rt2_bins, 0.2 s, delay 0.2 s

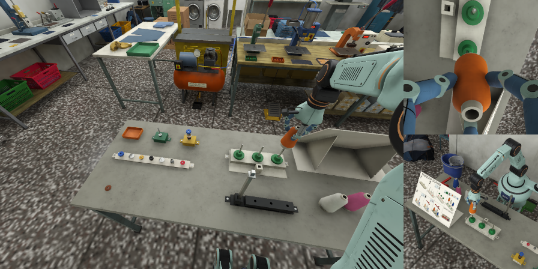R 508 -94 1026, 2 0 -100, 94 -34 2, 39, tips 0 -27 146, 25 14 146, -24 14 146. Base. Camera 51 222 1483, 65 10 -76, 15 -99 0

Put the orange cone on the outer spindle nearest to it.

0 127 128 128 128 128 128 211 128 128 128 128 128 128 128 128 128 128 128 128
